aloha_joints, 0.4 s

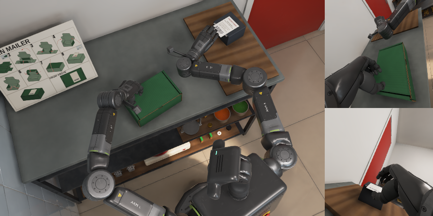R joints 103 28 -100 68 4 -110 110, 704 -378 990, 42 -74 -53, 2 -57 82, 40, tips 15 20 124, 21 74 125, 4 74 125, -12 75 121, -28 77 109. L joints 128 31 -110 76 -48 52 153, 610 72 992, 3 -10 -99, -47 88 -10, 29, tips 15 -25 124, 21 -69 125, 4 -69 126, -12 -70 121, -28 -72 109. Torso joints 169. Base. Camera 30 275 2191, 36 -20 -91, -56 -83 -4
[2.231, 0.537, -1.920, 1.324, -0.832, 0.900, 2.674, 0.31, 0.015, -0.025, 0.124, 0.021, -0.069, 0.125, 0.004, -0.069, 0.126, -0.012, -0.070, 0.121, -0.028, -0.072, 0.109, 1.794, 0.482, -1.751, 1.193, 0.064, -1.923, 1.917, 0.41, 0.015, 0.020, 0.124, 0.021, 0.074, 0.125, 0.004, 0.074, 0.125, -0.012, 0.075, 0.121, -0.028, 0.077, 0.109, 0.169, 0.000, 0.000, 0.000]

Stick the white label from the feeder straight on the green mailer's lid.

[2.245, 0.491, -1.938, 1.292, -0.835, 0.945, 2.699, 0.31, 0.015, -0.025, 0.124, 0.021, -0.069, 0.126, 0.004, -0.069, 0.125, -0.012, -0.071, 0.121, -0.028, -0.072, 0.109, 1.728, 0.405, -1.754, 0.940, 0.096, -1.892, 1.883, 0.42, 0.015, 0.019, 0.124, 0.021, 0.075, 0.126, 0.004, 0.074, 0.126, -0.012, 0.076, 0.121, -0.028, 0.078, 0.109, 0.170, 0.000, 0.000, 0.000]
